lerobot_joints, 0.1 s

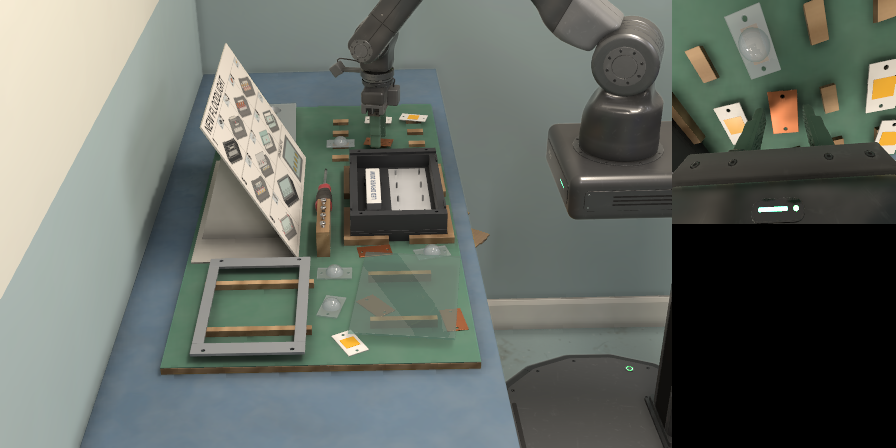R joints 20 54 89 0 37 -7, 506 -230 35, 0 0 -100, -22 -98 0, 45. Torso joints 526. Base. Camera 556 1758 932, 2 -87 -49, -100 -1 -3
{"j1.pos": 19.8, "j2.pos": 54.3, "j3.pos": 88.7, "j4.pos": -0.1, "j5.pos": 37.1, "j6.pos": -6.9, "grip.pos": 41, "t1.pos": 525.5, "forward.pos": 0.0, "left.pos": 0.0, "turn_left.pos": 0.0}

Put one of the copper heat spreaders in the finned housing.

{"j1.pos": 19.8, "j2.pos": 54.7, "j3.pos": 88.6, "j4.pos": -0.1, "j5.pos": 36.7, "j6.pos": -7.0, "grip.pos": 41, "t1.pos": 525.6, "forward.pos": 0.0, "left.pos": 0.2, "turn_left.pos": 0.0}
